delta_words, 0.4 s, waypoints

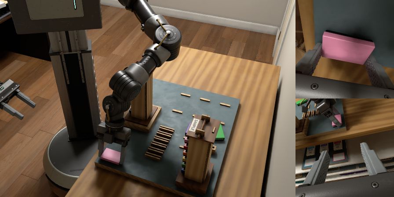R -429 746 829, 82 47 -33, -37 -1 -93, 56. L -132 895 742, -13 94 -32, 92 0 -38, 75. Base. Camera 1756, 0 64 77, 100 0 0

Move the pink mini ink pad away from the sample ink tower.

R right 0 tipaway 1 L down 1 tipaway 0 open 13 B500500500
